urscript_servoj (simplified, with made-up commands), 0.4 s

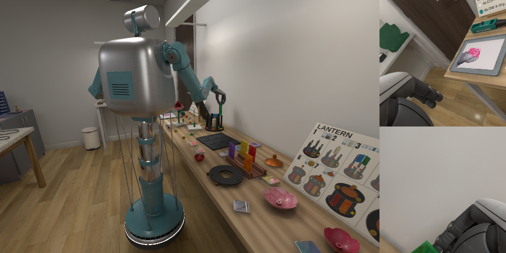R joints 30 14 -9 82 -15 -82 51, 558 -363 222, 6 -6 -100, 68 -73 8, 0, tips 14 37 124, 20 51 125, 4 51 125. L joints -6 42 4 122 25 -78 33, 396 391 243, 0 0 -100, -96 -27 0, 96, tips 15 12 123, 21 -106 124, 4 -106 125. Torso joints 509. Base. Camera -880 -738 499, 86 40 -31, 42 -91 -3
right: servoj([0.5186, 0.2469, -0.1517, 1.4348, -0.2634, -1.4327, 0.8822])
right: rq_move(255)
right: set_thumb([0.014, 0.037, 0.124])
right: set_index([0.020, 0.051, 0.125])
right: set_middle([0.004, 0.051, 0.125])
left: servoj([-0.0980, 0.7369, 0.0782, 2.1227, 0.4444, -1.3635, 0.5725])
left: rq_move(0)
left: set_thumb([0.015, 0.012, 0.123])
left: set_index([0.021, -0.106, 0.124])
left: set_middle([0.004, -0.106, 0.125])
set_torso([0.509])
set_base([0.000, 0.000, 0.0000])

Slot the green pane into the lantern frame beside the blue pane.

right: servoj([0.5063, 0.2414, -0.1538, 1.3984, -0.2730, -1.3891, 0.9007])
right: set_thumb([0.014, 0.051, 0.119])
right: set_index([0.020, 0.043, 0.122])
right: set_middle([0.005, 0.044, 0.121])
set_base([0.000, 0.000, 0.0004])
